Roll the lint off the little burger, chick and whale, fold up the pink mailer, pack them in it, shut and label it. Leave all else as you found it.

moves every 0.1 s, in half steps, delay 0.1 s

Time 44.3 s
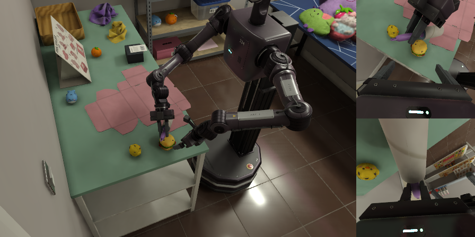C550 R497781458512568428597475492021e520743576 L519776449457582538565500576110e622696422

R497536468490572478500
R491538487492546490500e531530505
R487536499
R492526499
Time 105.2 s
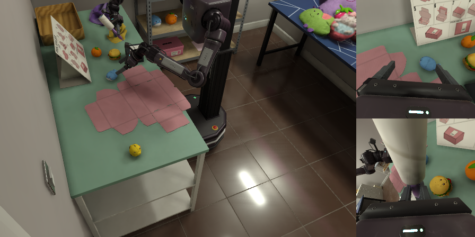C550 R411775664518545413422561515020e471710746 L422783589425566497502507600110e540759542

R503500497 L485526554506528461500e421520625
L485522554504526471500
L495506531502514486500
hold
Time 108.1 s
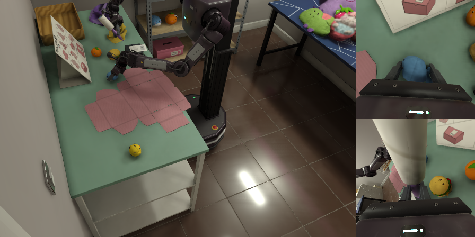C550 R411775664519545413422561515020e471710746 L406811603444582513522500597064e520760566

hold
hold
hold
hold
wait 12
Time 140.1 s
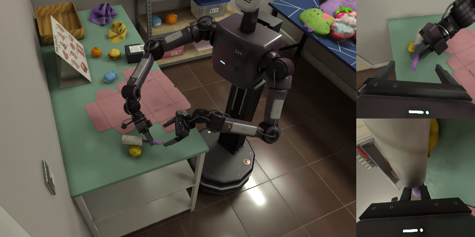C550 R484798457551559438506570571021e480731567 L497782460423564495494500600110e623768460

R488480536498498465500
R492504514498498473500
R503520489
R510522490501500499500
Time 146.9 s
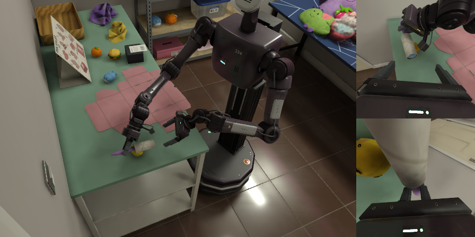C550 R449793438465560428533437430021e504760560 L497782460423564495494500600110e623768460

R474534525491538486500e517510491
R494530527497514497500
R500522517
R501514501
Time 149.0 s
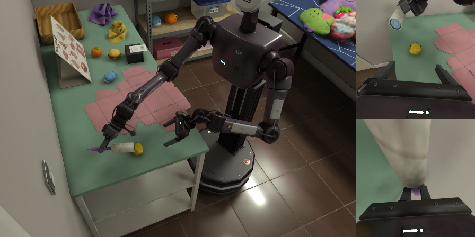C550 R424781433449561439498429430021e501748543 L497782460423564495494500600110e623769460

R502500504
hold
hold
hold
R526512525500502503500e504526528
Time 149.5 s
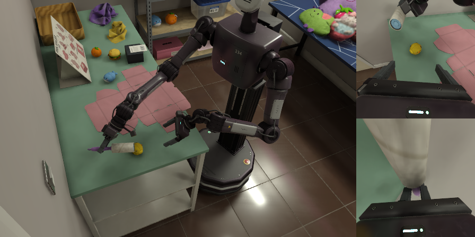C550 R424782434449561439498429430021e501748544 L497782460423564495494500600110e623769460

R549528547499504504500e514556560
R559536557499506504500e521562567
R558532555499506504500e523550563
R559536554499506504500e521540562
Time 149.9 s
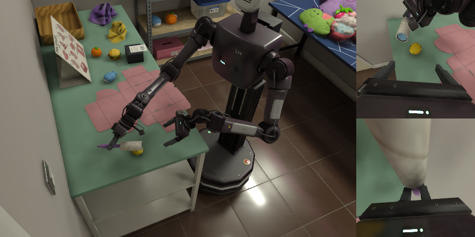C550 R433788443446559441498428430021e504758555 L497782461423564496494500600110e623769460

R555536550499506504500e520532558
R535540536500504503500e512520536
R512542520
R500532500
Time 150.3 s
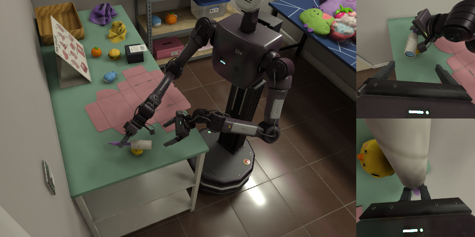C550 R443796452442558442497428431021e508765568 L497782460423564495494500600110e623768460

R501518484
R502518480
R501514482
R501486482
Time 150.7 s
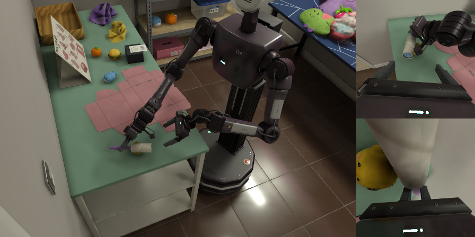C550 R442801449442558443496428431021e509765565 L497782460423564495494500600110e623768460

R498452479
R478438482
R450440486
R425454486
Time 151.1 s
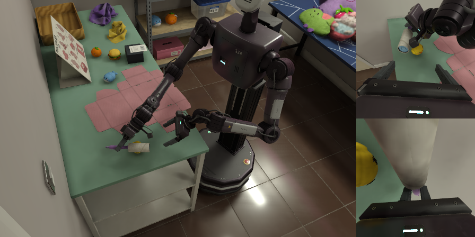C550 R440794445442558442497428431021e507763561 L497782460423564495494500600110e623768460

R418468485
R447482491
hold
hold
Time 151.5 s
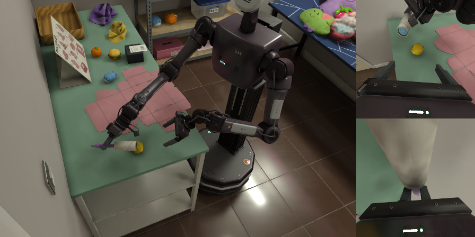C550 R425787442442558443497428431021e502756552 L497782460423564496494500600110e623768460

hold
hold
hold
R500498500
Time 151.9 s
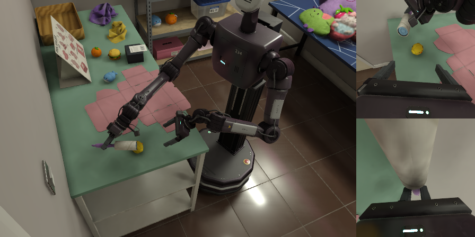C550 R425787442442558442497428431021e502756553 L497782460423564495494500600110e623768460

hold
hold
hold
R525506499520470511500e483488506
R548514499543442522500e471478513
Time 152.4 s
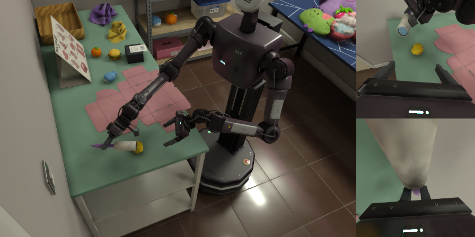C550 R425787442442558442497428431021e502756552 L497782460423564495494500600110e623768460

R554514501547430526500
R555514500544426526500
R557514499539424526500
R558514500535422527500
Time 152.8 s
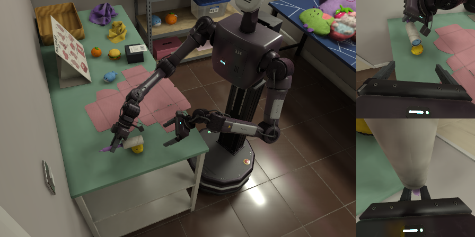C550 R434790441457567439539452421021e497751555 L497782460423564495494500600110e623769460

R557514501529420528500
R555514503526420528500
R557514501520418528500
R555514500515422525500
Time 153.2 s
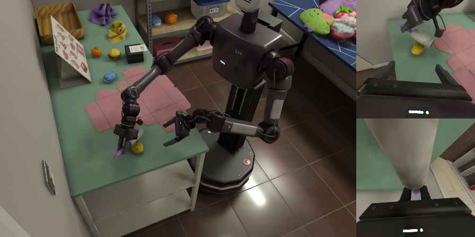C550 R446793441479575437586483451021e492745554 L497782460423564495494500600110e623769460

R542524502510452515500
R526534502
R507530501500498500500
R492518503
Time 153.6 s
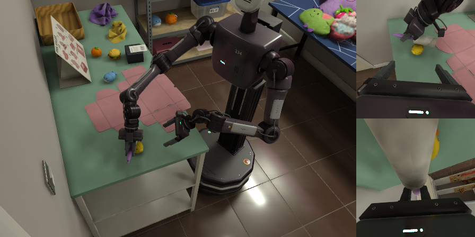C550 R456799440495580440600500493021e491742551 L497782460423564495494500600110e623769460

R486510503
R486508503
R489510503
R489506503
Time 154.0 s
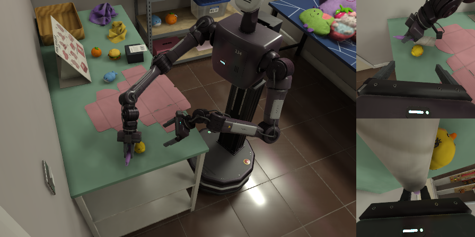C550 R454803441496579439600500493021e492741550 L497782460423564495494500600110e623769460

R480484503
R475456509
R489424526
R507410539e471488545
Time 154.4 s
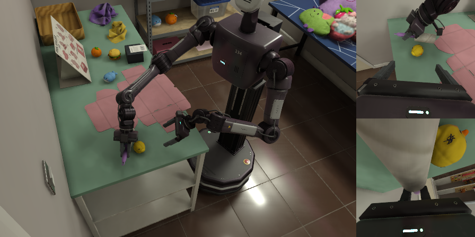C550 R450802441496579439600500493021e491738548 L497782460423564495494500600110e623768460

R509438531
R505476513
hold
R503500500
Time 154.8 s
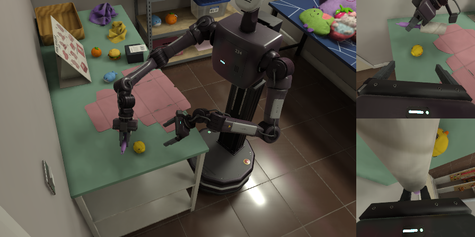C550 R449787447496579439600500493021e487737556 L497782461423564495494500600110e623768461

hold
R505498513502496504500
R506502552510476521500
R508508596518454539500
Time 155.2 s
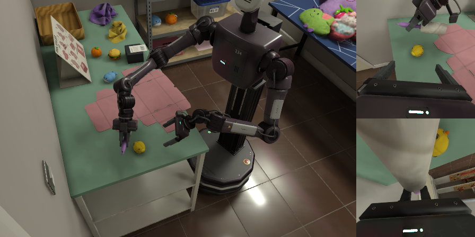C550 R450788447496580440600501494021e486737556 L497782460423564496494500600110e623768460

R509508619521444545500
R512510621522440543500
R511510619525438543500
R510510617527438542500
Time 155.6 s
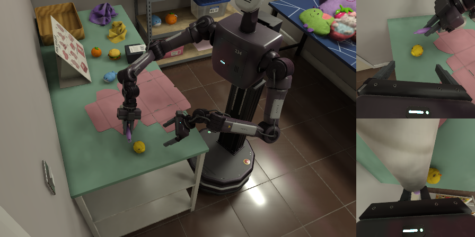C550 R451790470491586449589529534021e482737576 L497782461423564496494500600110e623768460

R510508617526438539500
R511508619528436535500
R509508619528436532500
R509512616529434530500
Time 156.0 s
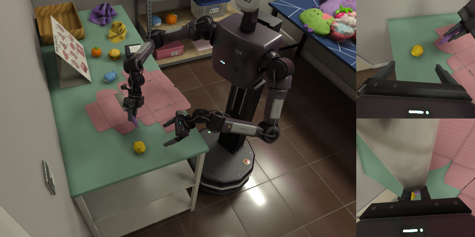C550 R453792496486591461551540576021e481731595 L497782460423564496494500600110e623768460

R510532597530434529500
R507548573528438526500
R504546540519462515500
R502532513
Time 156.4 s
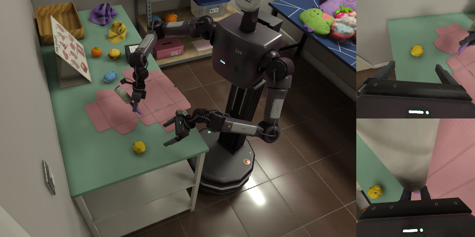C550 R454797516482594472506529596021e483726608 L497782461423564495494500600110e623768460

R497518500501498501500
R492512500
R489510500
R490512499
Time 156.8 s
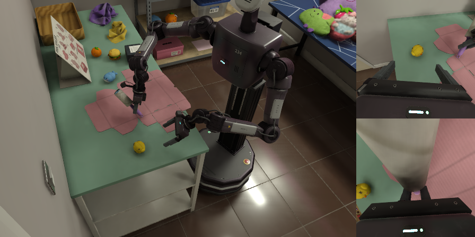C550 R453805519481595476494523597021e483727608 L497782460423564495494500600110e623768460

R492514500
R493516499
R496518499
R497514500
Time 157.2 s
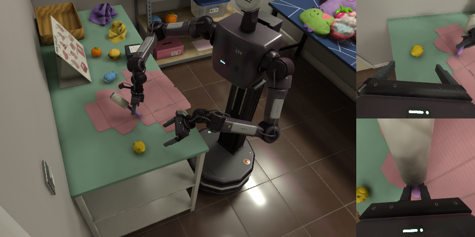C550 R450807519481595475494524597021e483728607 L497782460423564495494500600110e623768460

R499486501
R500452500499500501500
R501424499
R503418500
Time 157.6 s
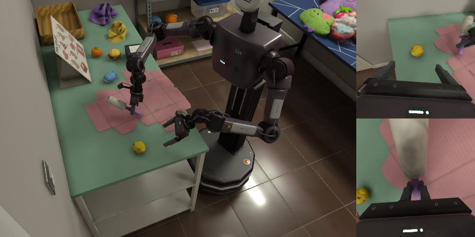C550 R449805519481595475494524597020e483727607 L497782460423564495494500600110e623768460

R503446500
R503482500
hold
hold
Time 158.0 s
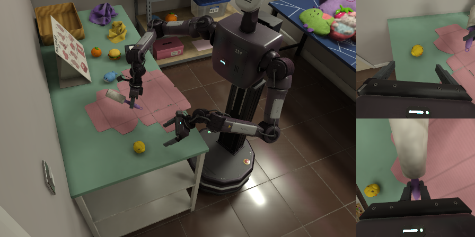C550 R450794519481595475494524597020e482724607 L497782460423564495494500600110e623768460

hold
hold
R506496500
hold
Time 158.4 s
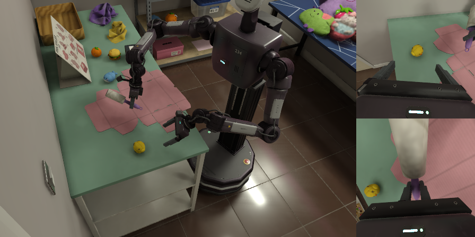C550 R450794519481595475494524597020e482724607 L497782461423564495494500600110e623768460

R504496498
hold
hold
hold
B500500497
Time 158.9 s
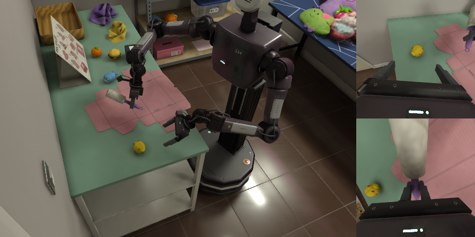C550 R450794519481595475494524597020e482724607 L497782460423564495494500600110e623768460

B500500488
B500501475
B499501461
B499501450
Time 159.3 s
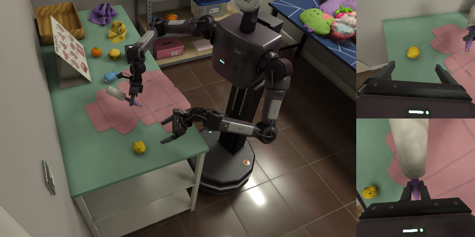C550 R449794526480595476499524597020e484724611 L492782466423564500499500600110e619768460

B499501441
B499501434
B499501429
B499502426
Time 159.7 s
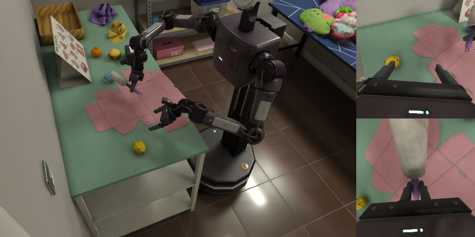C550 R447793551476595480514524596020e497724631 L481782484424564512515500599110e604768458

B499502426
B499502428
B499501433
B499501441
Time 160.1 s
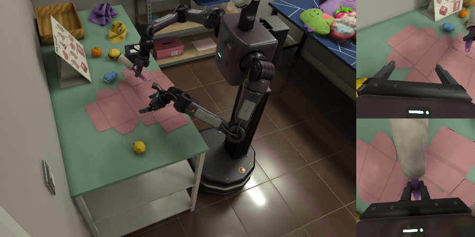C550 R453793589472595486538524589020e518724652 L469782516430564530540500592110e583768459

B499501451
R502498499 B500501461
B500501473
B500500486
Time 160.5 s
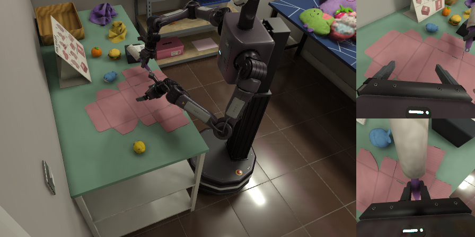C550 R460793610470595490550524583020e535724663 L465782535434564540552500585110e569768463

hold
hold
hold
hold
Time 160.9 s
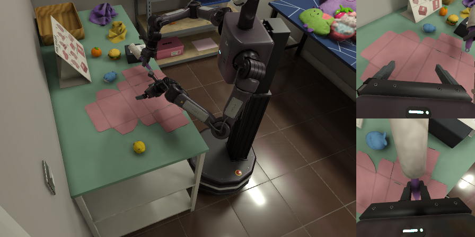C550 R461794612470595491551524582020e538724665 L465782537435564541553500585110e567768464

Le493496495
Le480478471
Le469458449
Le463448444
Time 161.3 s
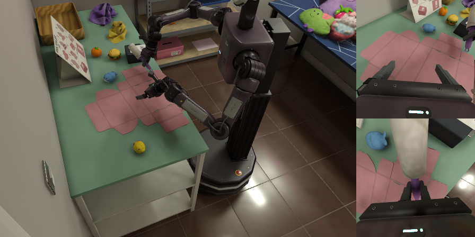C550 R461794612470595491551524582020e538724665 L465782537435564541553500585110e566766461

Le463444450
Le464442457
Le465440461
Le466440467
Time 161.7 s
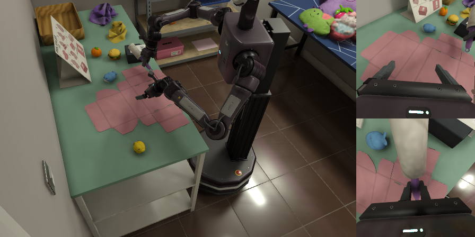C550 R461794612470595491551524582020e538724665 L465782537435564541553500585110e558754449

Le467440473
Le467440477
Le468440481
Le470440486
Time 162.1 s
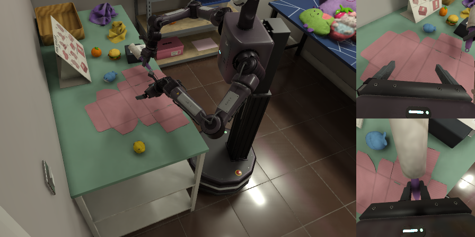C550 R461794612470595491551524582020e538724665 L465782537435564541553500585110e551741443

Le469438492
Le471438494
Le472438500
Le473440504
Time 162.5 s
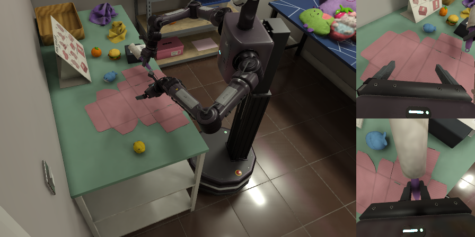C550 R461794612470595491551524582020e538724665 L465782537435564541553500585110e545728440

L504498501e473438508
Le477446509
L502498498
hold
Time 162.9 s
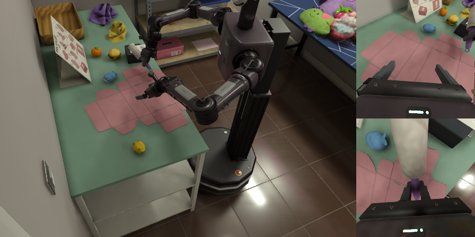C550 R461794612470595491551524582020e538724665 L465782537435564541553500585110e540715441

hold
hold
R509500463485470506500 L503500448485512492490
R516502428470440514500 L503500395472522484500
R520500414463430521500 L502496373468526481500e531446468
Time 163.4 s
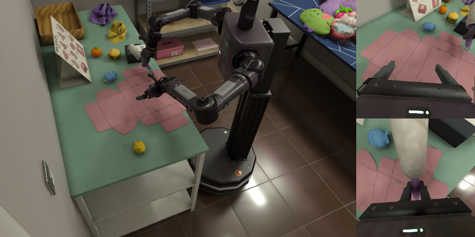C550 R461794609470594484544528585020e540724666 L465782533438568540556503583110e541712439

R520498414462432527500 L506500374469530479500e521450479
R518498416461434533500 L503498375469530477500
R520498416460436537500 L503498377471530478500
R522498418460440543500 L503498377473532476500
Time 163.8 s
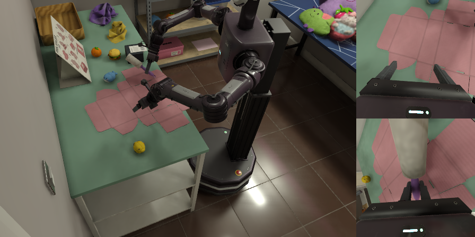C550 R465794590472578445491555583020e546724669 L466782506458584534574511567100e548702433

R521496420459446547500 L505498378475534476500
R521494420457452550500 L505496378477534477500
R521494426459458551500 L505496378479534477500
R514496456473476533500 L501494377484526482500e469470532
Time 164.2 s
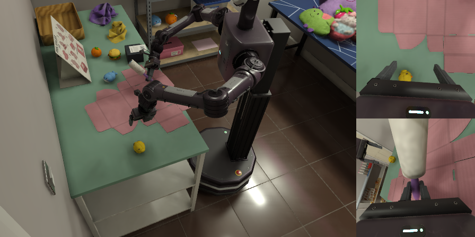C550 R468794575479553418446564555020e546731667 L466782483478594526588508547100e547695434

R506498487490492511500 L500494387490516486500e476480525
L502494430495508493500
R504498501
hold
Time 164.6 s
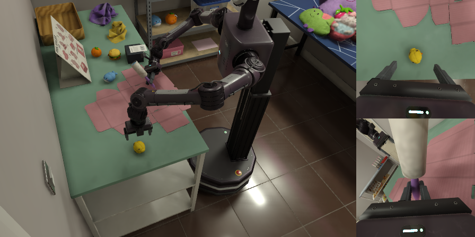C550 R470793567484535408427559535020e545735664 L466781457494598519595500531100e543691438

L502498502498500502500
hold
hold
hold
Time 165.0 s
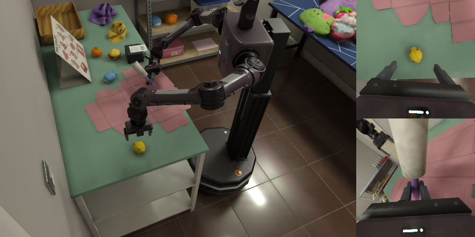C550 R471794567484535408427559535020e545735664 L466781457494598518595500531100e543691438

hold
L504500501
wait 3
L499544508500528500500
R502498502 L494588513500554500500
L494604517500540500500
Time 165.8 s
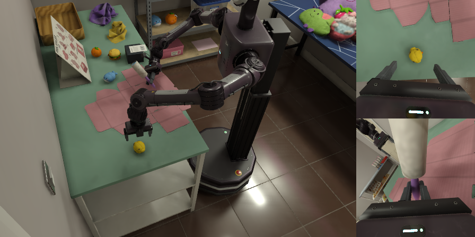C550 R471793567484535408427559535020e545735664 L466782457494598519596501528100e541692440

L497596518
L504574513
L505544509500500500460
L503520505500500500460
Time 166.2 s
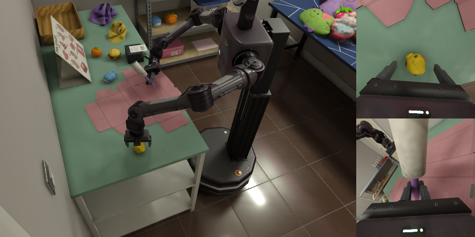C550 R470794567484535408427559535020e545735665 L465806461499598519600500505100e534702446

L502506502500500502460
hold
R502498498 L502498498500500500462
hold
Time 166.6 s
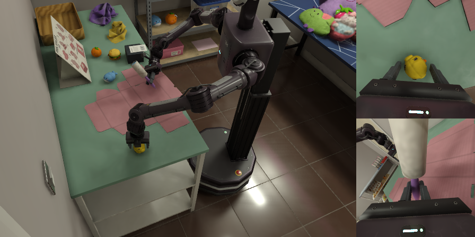C550 R471794567484535408427559535020e545735665 L465808461499598519600500505077e534704447

hold
L504498501
hold
hold
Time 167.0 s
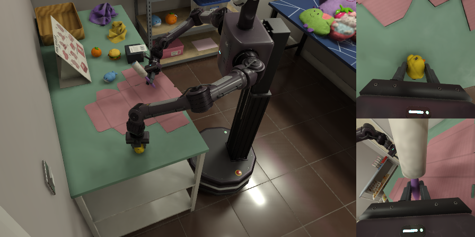C550 R471794567484535408427559535020e545735665 L465808461499598519600500505047e534704447

hold
hold
hold
hold
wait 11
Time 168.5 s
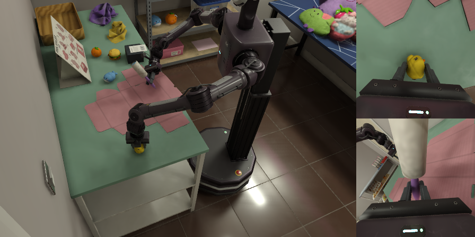C550 R471794567484535408427559535020e545735665 L465808461499598519600500505047e534704447

hold
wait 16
R502480500 L502448502501500504500
R502460500 L503402510505500509500
R504450499 L508398542511500520500
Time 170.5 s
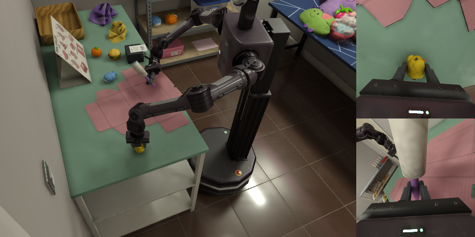C550 R471793567484535408428559535020e545734665 L465808461499598519600500505047e535702445

R505454495 L515422577516500527500
R504464484 L516442599516500531500
R504480470 L517456609516500533500
R505500464 L520464614518500531500
